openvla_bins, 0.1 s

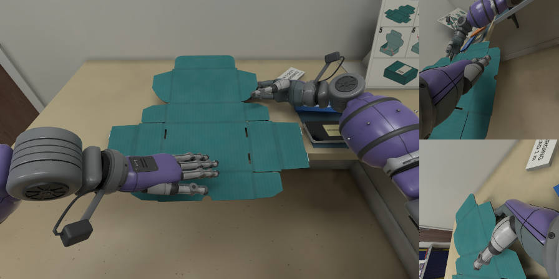R 113 -134 559, -99 11 4, 0 -36 93, 96, tips 15 -12 123, 21 106 124, 4 107 125, -13 107 122. L -75 117 410, 10 63 77, -87 43 -25, 30, tips 55 -104 74, 27 -143 97, 4 -155 100, -18 -145 97. Base. Head 0 47. Camera 1142, 0 -68 -73

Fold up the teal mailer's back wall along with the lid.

128 128 128 128 128 128 255 128 128 128 128 128 128 128 128 128 128 128 128 135 122 132 129 120 117 80 128 128 128 128 128 128 128 128 128 128 128 128 128 128 128 128 128
